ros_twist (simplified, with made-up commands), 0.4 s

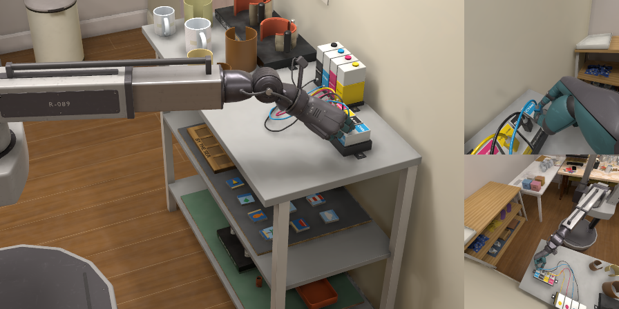R 886 -139 77, 65 34 -67, 46 -89 0, 0, tips 15 39 120, 17 61 122, 7 32 70, -8 29 64, -17 31 57. Base. Camera 251 -1534 1105, 20 78 -59, 97 -25 -1

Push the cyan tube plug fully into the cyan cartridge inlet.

twist: {linear: {x: -0.001, y: 0.004, z: -0.014}, angular: {x: 0.00, y: 0.00, z: 0.00}}
gripper: {position: 0.000}
thumb: {thumb_x: -0.003, thumb_y: -0.015, thumb_z: 0.012}
index: {index_x: -0.005, index_y: 0.016, index_z: 0.009}
middle: {middle_x: 0.000, middle_y: 0.000, middle_z: 0.000}
ring: {ring_x: 0.000, ring_y: 0.000, ring_z: 0.000}
little: {little_x: 0.000, little_y: 0.000, little_z: 0.000}
cmd_vel: {linear: {x: 0.000, y: 0.000}, angular: {z: 0.000}}
